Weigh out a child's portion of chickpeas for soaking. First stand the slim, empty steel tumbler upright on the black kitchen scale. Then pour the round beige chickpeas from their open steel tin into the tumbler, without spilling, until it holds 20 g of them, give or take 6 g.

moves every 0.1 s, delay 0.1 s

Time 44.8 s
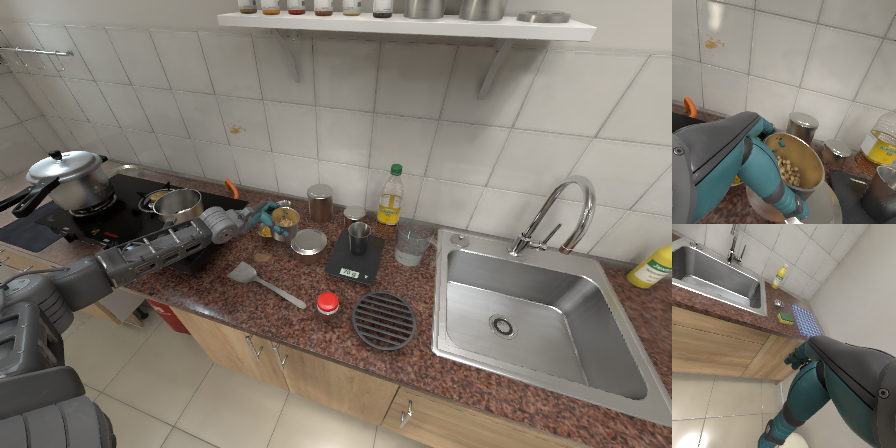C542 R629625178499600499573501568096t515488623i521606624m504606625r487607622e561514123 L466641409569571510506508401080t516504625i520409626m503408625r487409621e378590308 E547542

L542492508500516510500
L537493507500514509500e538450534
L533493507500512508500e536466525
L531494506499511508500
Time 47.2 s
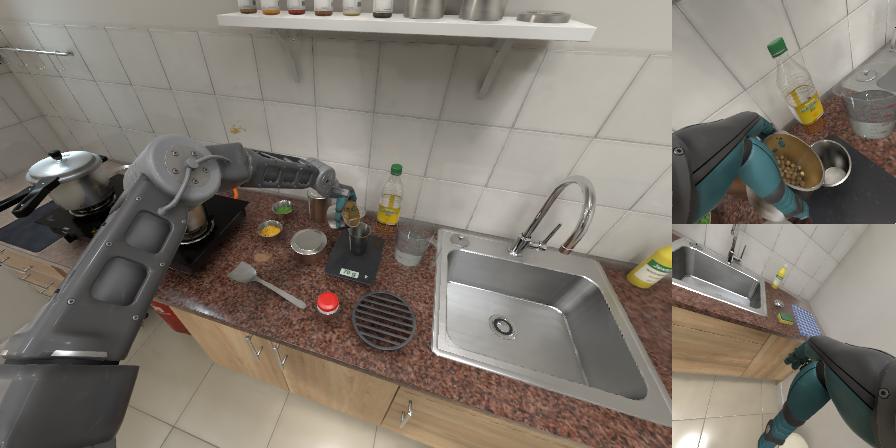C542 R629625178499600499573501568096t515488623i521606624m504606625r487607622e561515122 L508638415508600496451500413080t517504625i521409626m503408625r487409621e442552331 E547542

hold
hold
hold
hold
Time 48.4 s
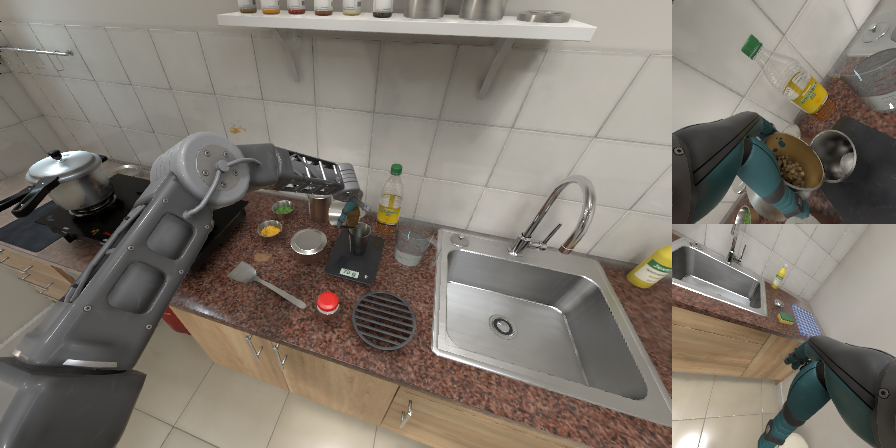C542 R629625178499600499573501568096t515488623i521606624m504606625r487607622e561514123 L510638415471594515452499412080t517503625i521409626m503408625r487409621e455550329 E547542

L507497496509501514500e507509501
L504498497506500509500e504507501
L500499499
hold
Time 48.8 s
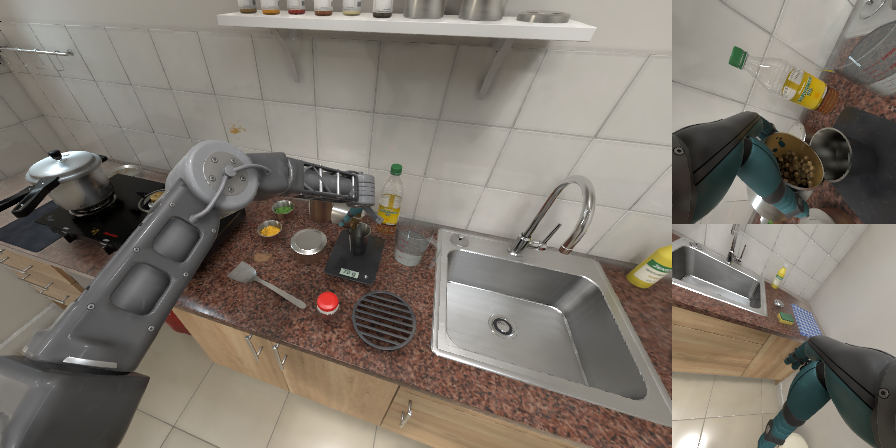C542 R629625178499600499573501568096t515488623i521606624m504606625r487607622e561514122 L511637414459588523452500412080t517503625i521409626m503408625r487409621e457553329 E547542

L500498500500501500500
L501499500
Lt498463500
hold
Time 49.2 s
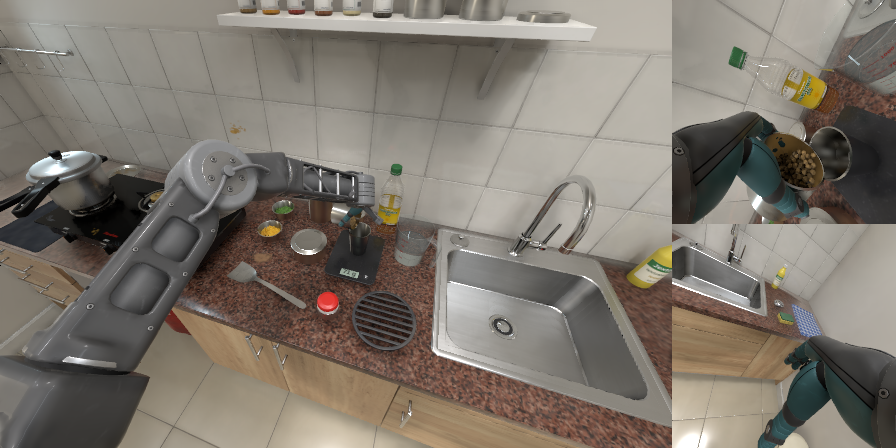C542 R629625178499600499573501568096t515488623i521606624m504606625r487607622e561514122 L511637414459588524451500413080t517503625i521409626m503408625r487409621e457553329 E547542

hold
hold
hold
hold
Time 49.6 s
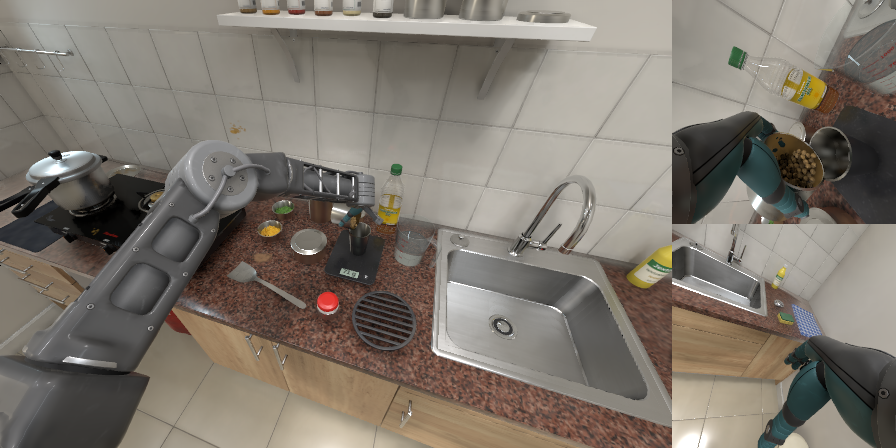C542 R629625178499600499573501568096t515488623i521606624m504606625r487607622e561514122 L511637414459588524451500413080t517503625i521409626m503408625r487409621e457553329 E547542

hold
hold
hold
hold
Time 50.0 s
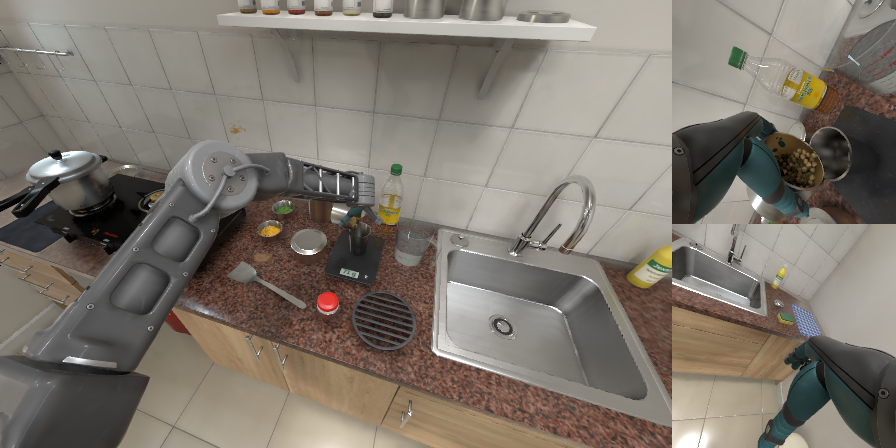C542 R629625178499600499573501568096t515488623i521606624m504606625r487607622e561514122 L511637414459588524451500413080t517503625i521409626m503408625r487409621e457553329 E547542

hold
hold
hold
hold
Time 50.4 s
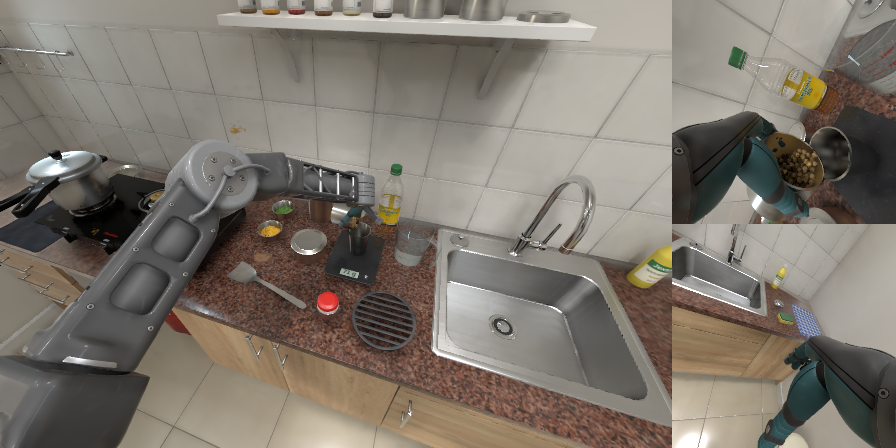C542 R629625178499600499573501568096t515488623i521606624m504606625r487607622e561514122 L511637414459588524451500413080t517503625i521409626m503408625r487409621e457553329 E547542

hold
hold
hold
L497498503496500494500
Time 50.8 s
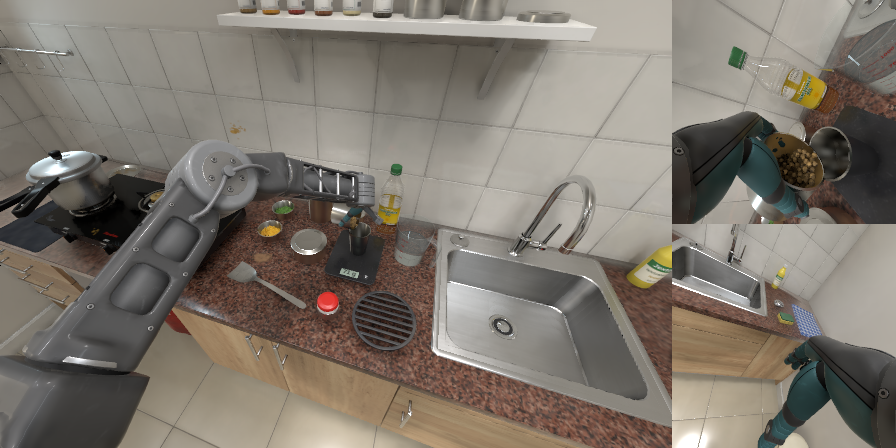C542 R629625178499600499573501568096t515488623i521606624m504606625r487607622e561514122 L511637414459588524451500413080t517503625i521409626m503408625r487409621e457553329 E547542

L495497505492500487500
L492496507490500483500t497463500
L493496505491500484500
L495497503494500490500
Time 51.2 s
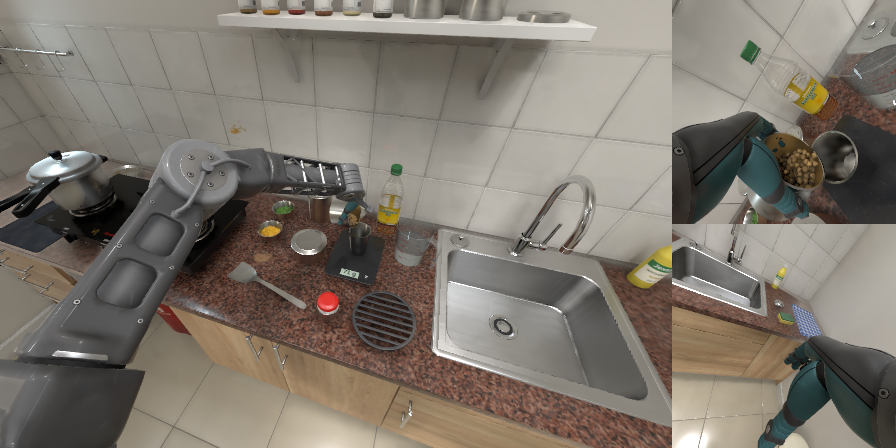C542 R629625178499600499573501568096t515488623i521606624m504606625r487607622e561515122 L509636416478597513451500413080t516503625i521409626m503408625r487409621e446554332 E547542

hold
hold
hold
hold
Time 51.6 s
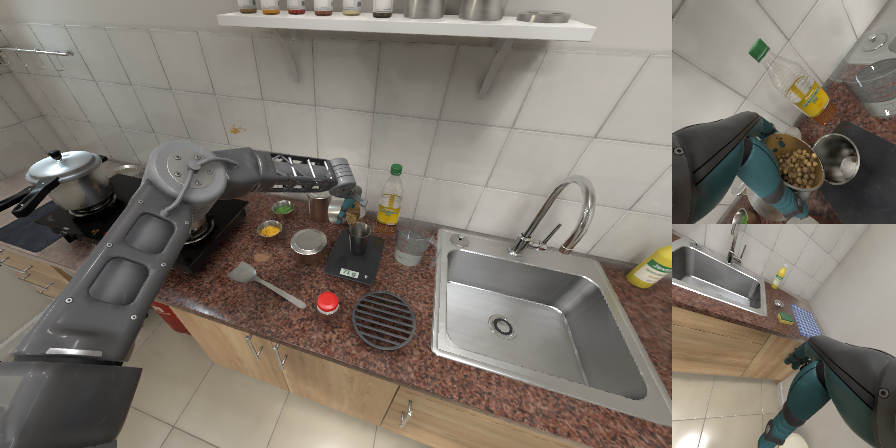C542 R629625178499600499573501568096t515488623i521606624m504606625r487607622e561514122 L509636416481598510451500413080t516503625i521409626m503408625r487409621e444555332 E547542

hold
L499499500
L497499500500499500500 B500500498
L495500501 B500500496
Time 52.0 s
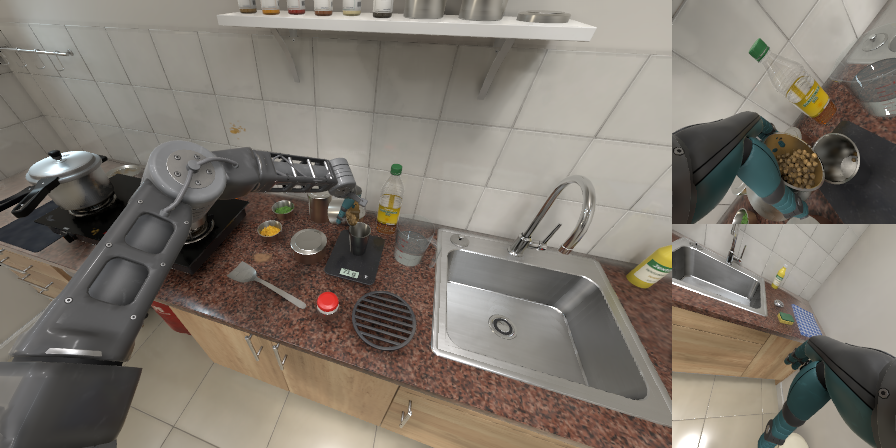C542 R629625178499600499573501568096t515488623i521606624m504606625r487607622e561514122 L508636416481598510451500413080t516503625i521409626m503408625r487409621e444555332 E547542

L493500502500499500500 B500500495
L490500502500499500500 B500500494
L487499502500498500500 B500500492
L484499503500498500500 B500500489
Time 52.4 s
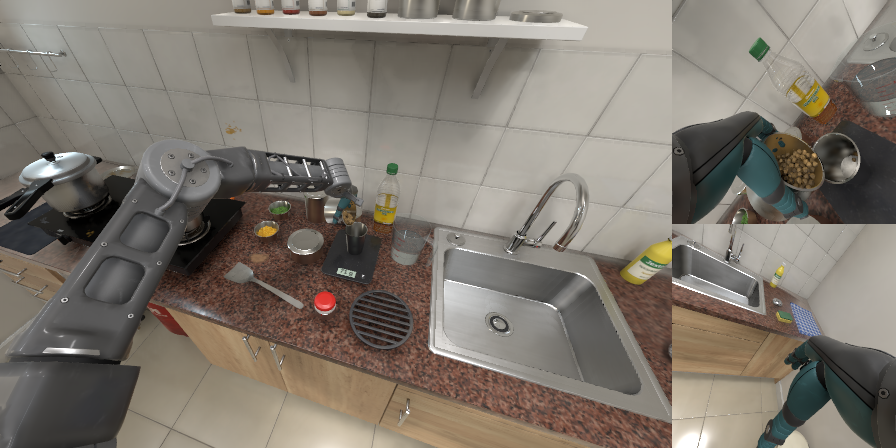C542 R629625178499600499573501568096t515488623i521606624m504606625r487607622e561515123 L503636417481598510453500412080t516503625i521409626m503408625r487409621e441554332 E547542

L482499503500498500500 B500500488
L480499503500497500500 B500500487
L478499503500497500500 B500500486
L477499503500497500500 B500500484
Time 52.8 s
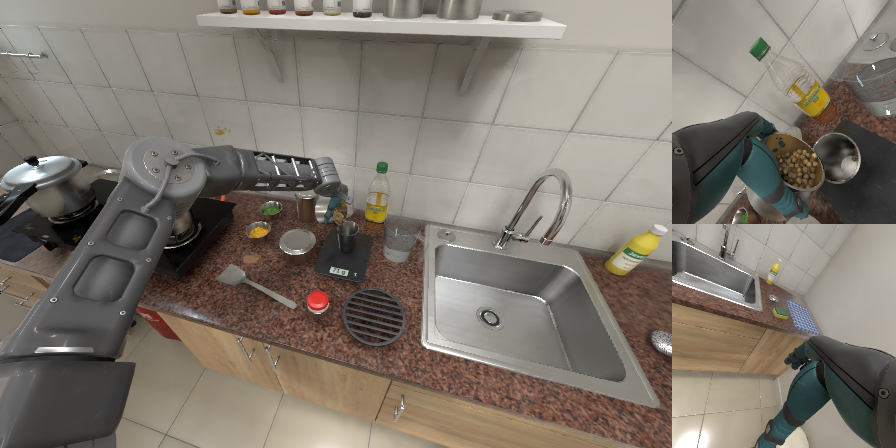C542 R629625178499600499573501568096t515488623i521606624m504606625r487607622e561515122 L496636418481598509456500410080t516503625i521409626m503408625r487409621e435553332 E547542

L475499503500497500500 B500500483
L473499503500496500500 B500500482
L471500502500496501500 B500500481
L471499502500496500500t499463500 B500500481
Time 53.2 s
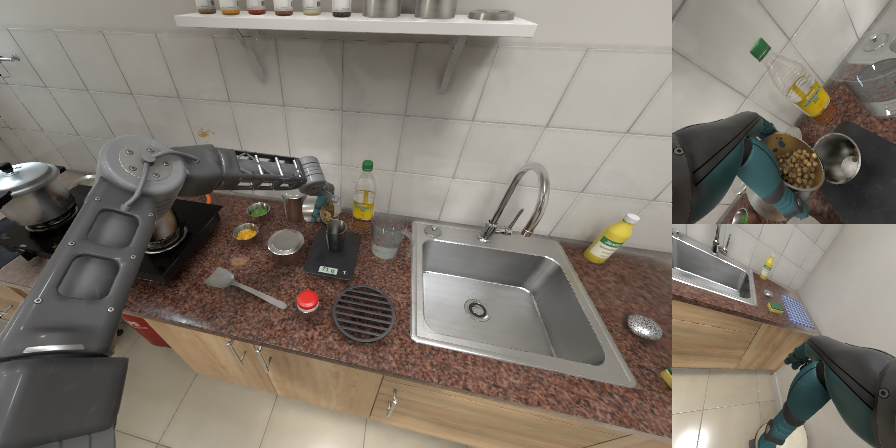C542 R629625178499600499573501568096t515488623i521606624m504606625r487607622e561515122 L485636419480598508461500408080t516503625i521409626m503408625r487409621e428553331 E547542

L470499502500496500500 B500500480
L468499502500496500500 B500500480
L468499501500496501500 B500500479
L469499500500496500500 B500500479
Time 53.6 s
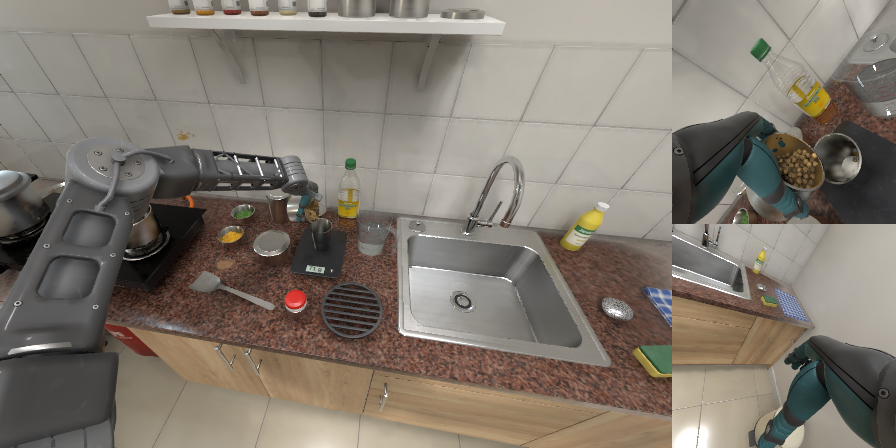C542 R629625178499600499573501568096t515488623i521606624m504606625r487607622e561515122 L472636419480598507466500406080t516503625i521409626m503408625r487409621e418553330 E547542

L469499500500496500500 B500500479
L469499500500495500500 B500500479
L469499499500495501500 B500500480
L470499499500496500500 B500500480
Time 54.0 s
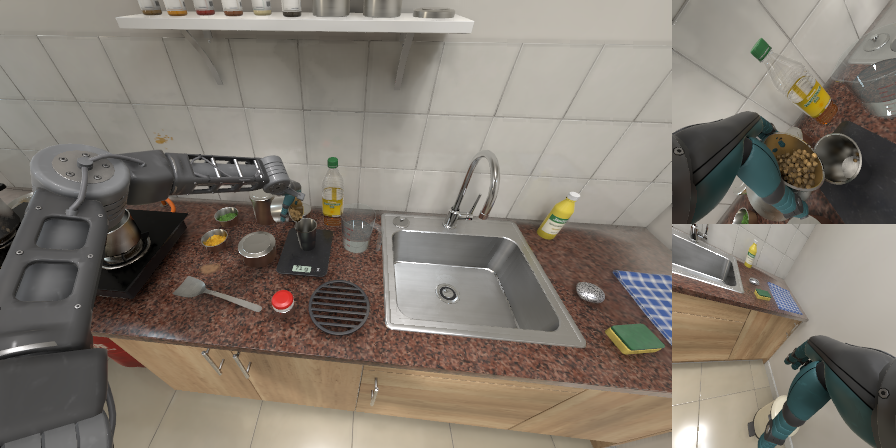C542 R629625178499600499573501568096t515488623i521606624m504606625r487607622e561515122 L459636419479598506472500404080t516503625i521409626m503408625r487409621e408555327 E547542

L471500498500497500500 B500500481
L472499498500497500500 B500500482
L474499498500496500500 B500500483
L476499498500496500500e482508492 B500500483
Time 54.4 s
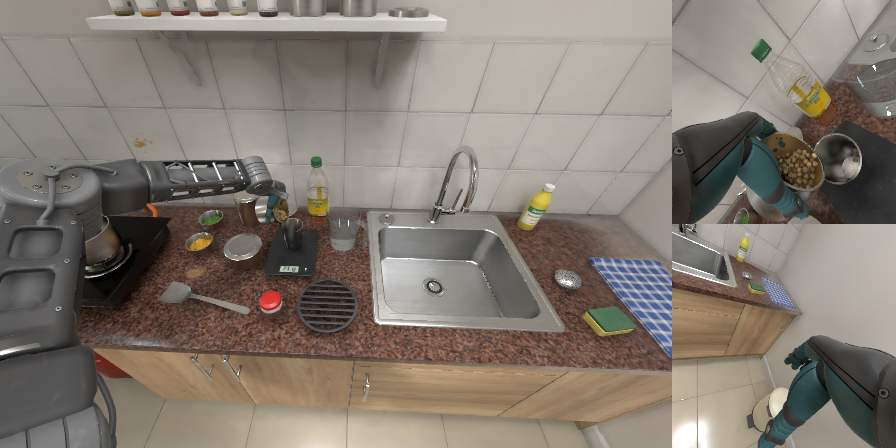C542 R629625178499600499573501568096t515488623i521606624m504606625r487607622e561515122 L447636418479598505477500403080t516503625i521409626m503408625r487409621e399559324 E547542

L477499498500497501500 B500500484
L479499498500498501500 B500500486
L481500497500498500500 B500500488
L484499498500497500500 B500500489
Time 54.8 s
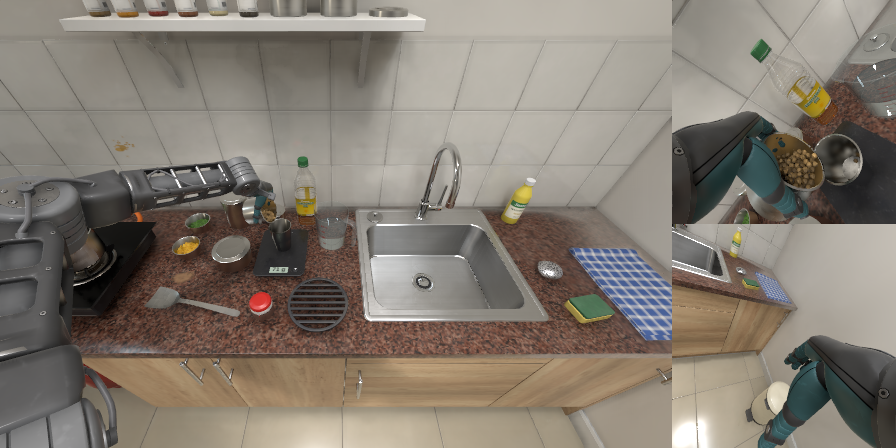C542 R629625178499600499573501568096t515488623i521606624m504606625r487607622e561515123 L438636416479598504481500402080t516503625i521409626m503408625r487409621e391565320 E547542

L486499498 B500500491
L488498499 B500500492
L491500499500499500500 B500500494
L494500499 B500500496
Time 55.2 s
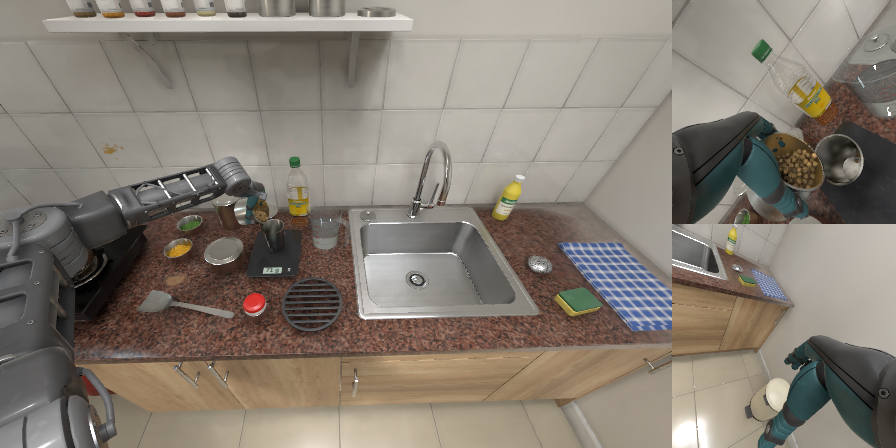C542 R629625178499600499573501568096t515488623i521606624m504606625r487607622e561515122 L434636416479598503483499401080t516503625i521409626m503408625r487409621e386577317 E547542

B500500498
L498499500
Lt500463500
hold
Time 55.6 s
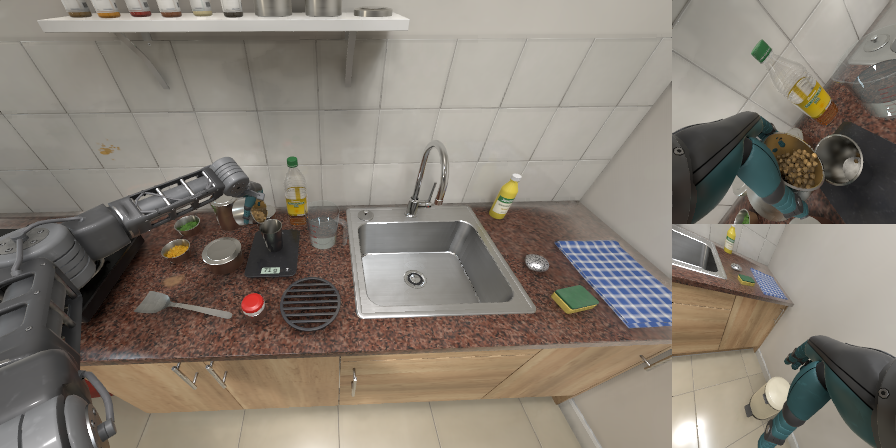C542 R629625178499600499573501568096t515488623i521606624m504606625r487607622e561515122 L433636416479598503483499401080t516503625i521409626m503408625r487409621e386581316 E547542

hold
L503501497501499506500
L506503495503499512500e513448511
L507501496503500515500e521448513
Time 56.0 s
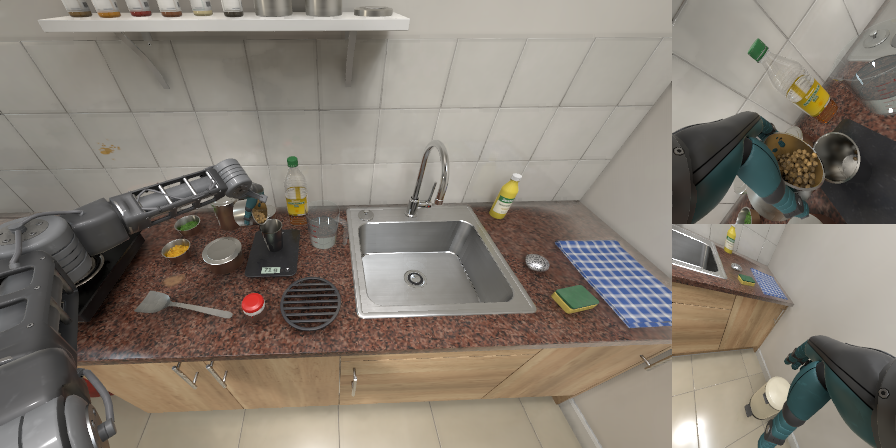C542 R629625178499600499573501568096t515488623i521606624m504606625r487607622e561514123 L433636415471595505485500401080t517503625i521409626m503408625r487409621e388570318 E547542

L510503497502500514500e527460513
L509500498502500514500
L509500499502500514500
L509500499502500516500
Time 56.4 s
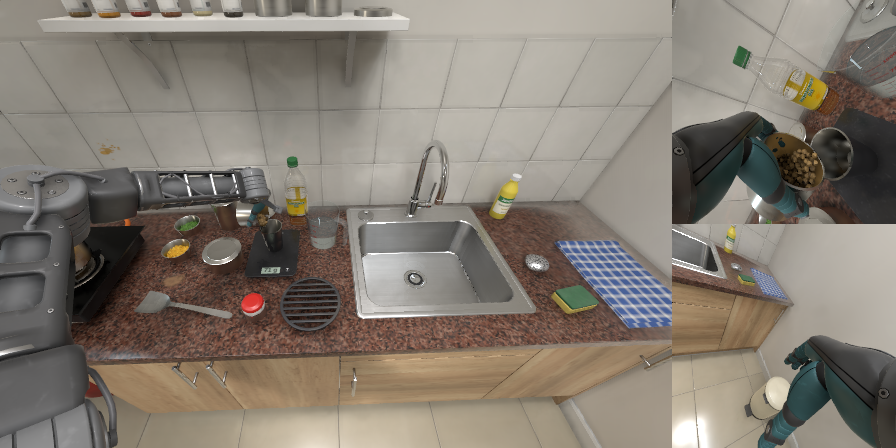C542 R629625178499600499573501568096t515488623i521606624m504606625r487607622e561514123 L436636414449586508484500401080t517503625i521409626m503408625r487409621e400557324 E547542

L509501498502500517500
L503500499501500505500
L495498501499500491500
L488498502497500483500
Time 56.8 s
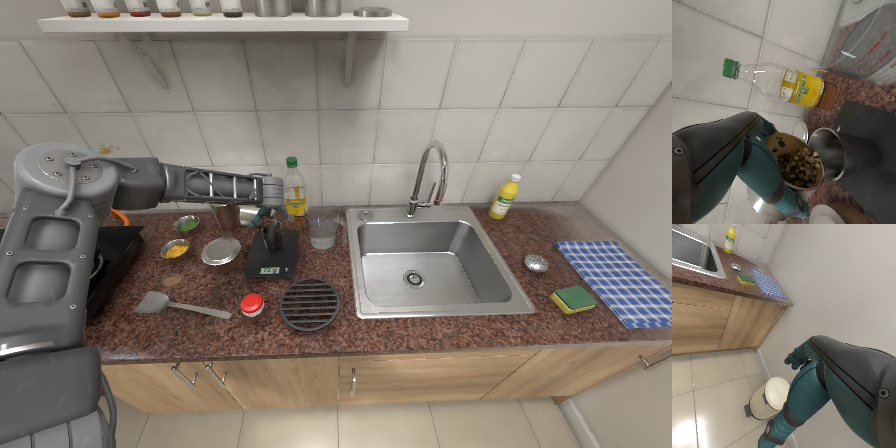C542 R629625178499600499573501568096t515488623i521606624m504606625r487607622e560515122 L437636414446583509484500401080t517503625i521409626m503408625r487409621e404554325 E547542

L490498502497500483500
L496499501498500489500
L499500501
hold
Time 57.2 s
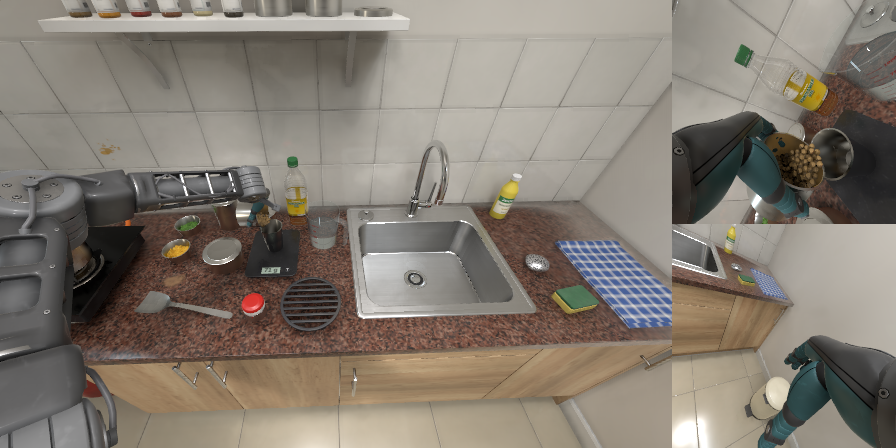C542 R629625178499600499573501568096t515488623i521606624m504606625r487607622e561515122 L435637414460591506484500401080t517503625i521409626m503408625r487409621e395561322 E547542

hold
L500499500
Lt498463500
hold
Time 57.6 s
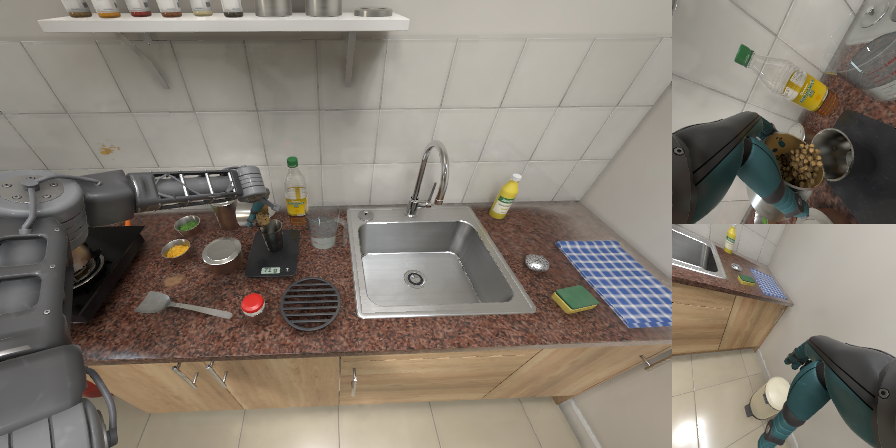C542 R629625178499600499573501568096t515488623i521606624m504606625r487607622e561515122 L435637414460591506484500401080t517503625i521409626m503408625r487409621e395560322 E547542

L499499500
hold
hold
hold
L504500500502500508500
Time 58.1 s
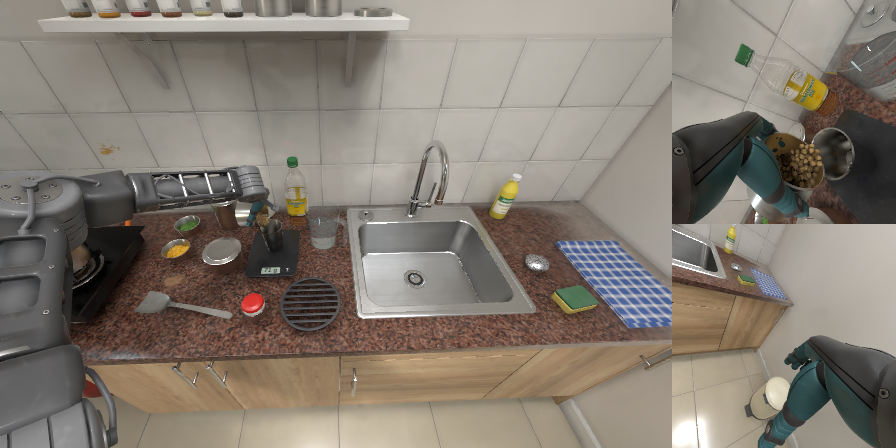C542 R629625178499600499573501568096t515488623i521606624m504606625r487607622e561515122 L435637414460591506484500401080t517503625i521409626m503408625r487409621e394561322 E547542

L509501499503500516500
L513501498503500520500
L511502498503500518500
L503500499501500505500
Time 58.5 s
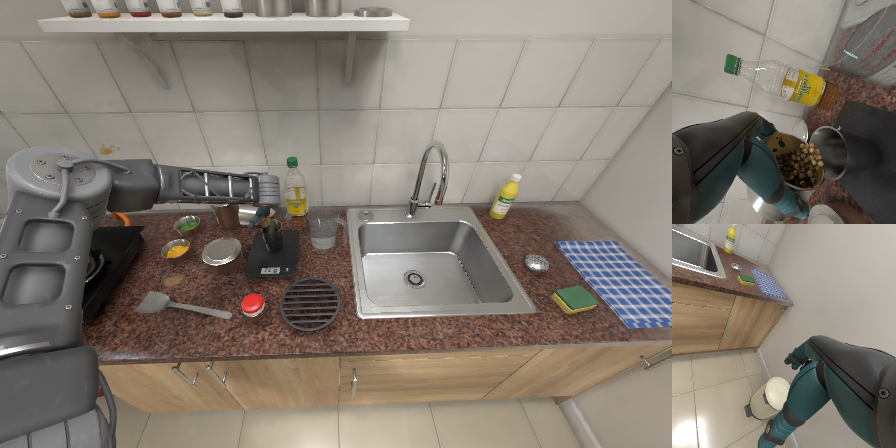C542 R629625178499600499573501568096t515488623i521606624m504606625r487607622e561514123 L438637414439579510484500401080t517503625i521409626m503408625r487409621e409553327 E547542

L494498501498500491500
L489497502497500483500
L490498502497500483500
L496499501498500489500
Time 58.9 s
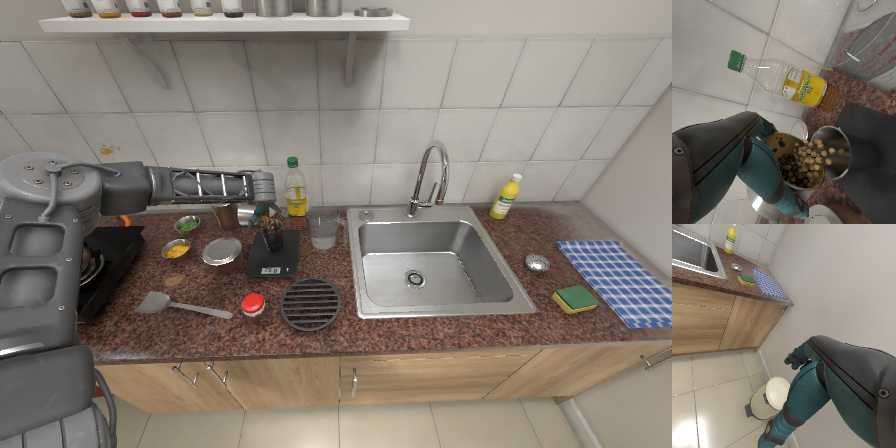C542 R629626178499600499573501568096t515488623i521606624m504606625r487607622e561515122 L435636414454588507484500401080t517503625i521409626m503408625r487409621e398558323 E547542

hold
hold
L500500500501500500500
L499500500
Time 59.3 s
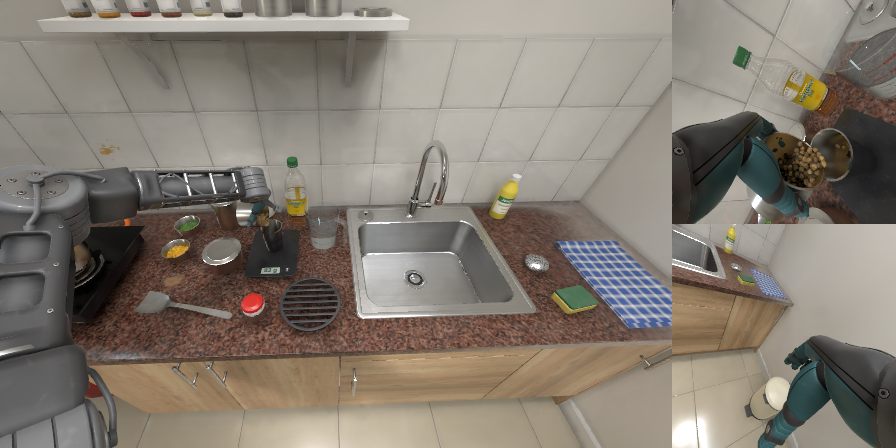C542 R629625178499600499573501568096t515488623i521606624m504606625r487607622e561515122 L435636414457590507484500401080t517503625i521409626m503408625r487409621e396559322 E547542

Lt497463500r501506500
hold
hold
hold
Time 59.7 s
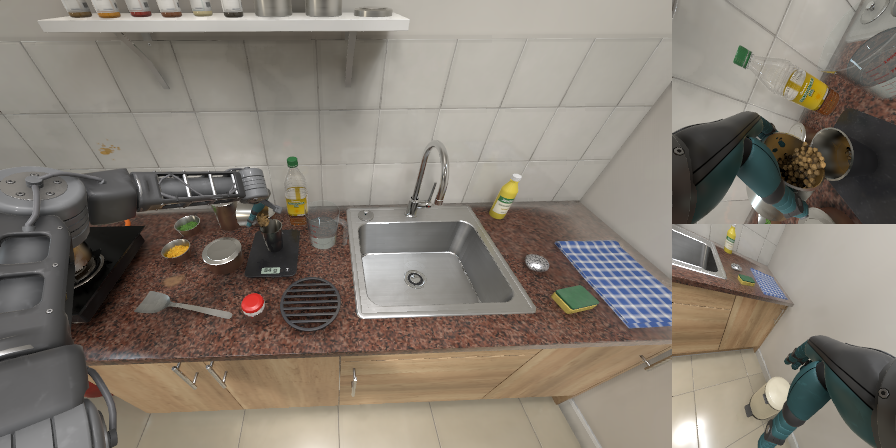C542 R629625178499600499573501568096t515488623i521606624m504606625r487607622e561515122 L435637414457590507484500401080t516503625i521409626m503408625r487409621e396559322 E547542

hold
L503499500500500505500
L505500499501500510500
L509500499502500515500
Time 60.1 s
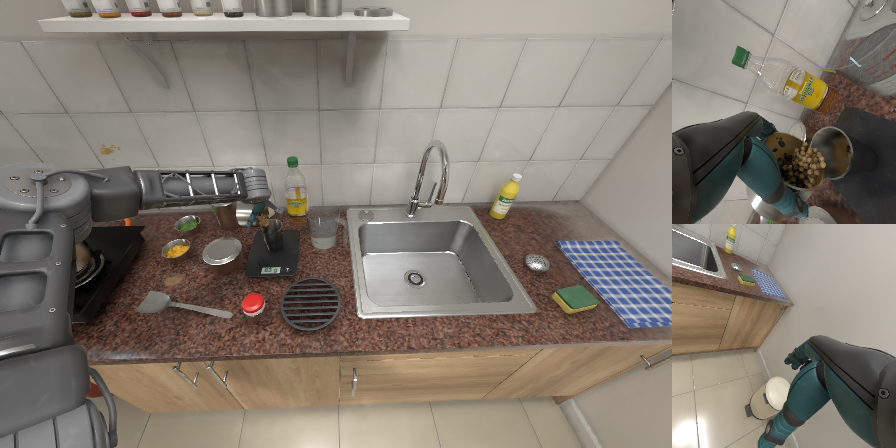C542 R629625178499600499573501568096t515488623i521606624m504606625r487607622e561514122 L436636414451587508484500401080t516503625i521409626m503408625r487409621e400557324 E547542

L509501498503500515500
L504500500501500504500
L495499501498500491500
L488497502497500484500
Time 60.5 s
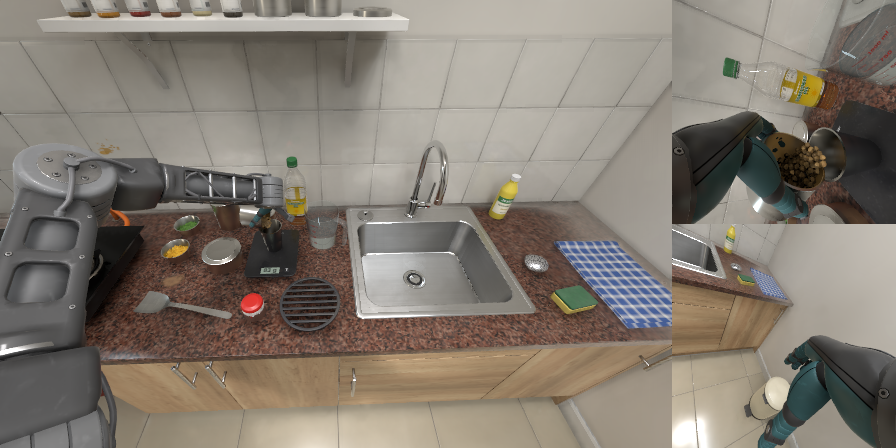C542 R629625178499600499573501568096t515488623i521606624m504606625r487607622e560515122 L437636414446584508485500401080t516503625i521409626m503408625r488409621e404555325 E547542

L489498502498500484500
L496500501499500489500
hold
hold
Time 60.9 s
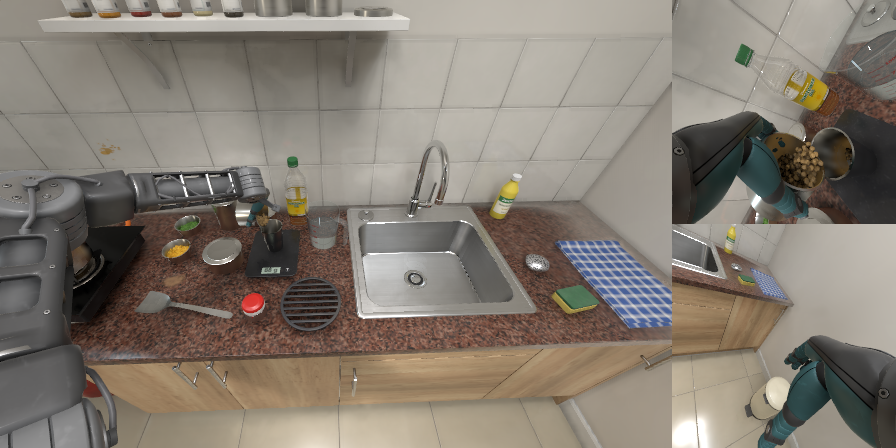C542 R629625178499600499573501568096t515488623i521606624m504606625r487607622e561515122 L435637414460591507484500401080t516503625i521409626m503408625r488409621e394561322 E547542

hold
hold
L500499500
hold
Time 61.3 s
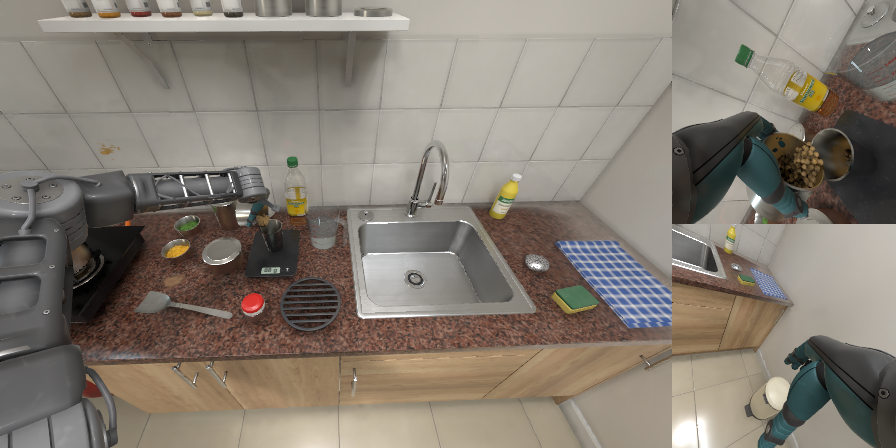C542 R629625178499600499573501568096t515488623i521606624m504606625r487607622e561515122 L435637414460591507484500401080t516503625i521409626m503408625r488409621e394561322 E547542

hold
hold
hold
L498499501499500497500t499463500
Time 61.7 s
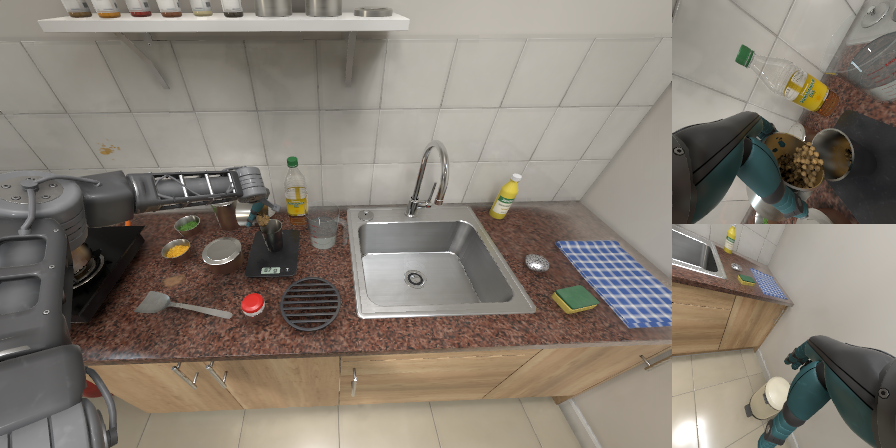C542 R629625178499600499573501568096t515488623i521606624m504606625r487607622e561515122 L435637414460591507484500401080t516503625i521409626m503408625r488409621e394561322 E547542

L496498501499500494500
L495498501498500491500
L495498501498501488500
L493498502498500485500e479572483
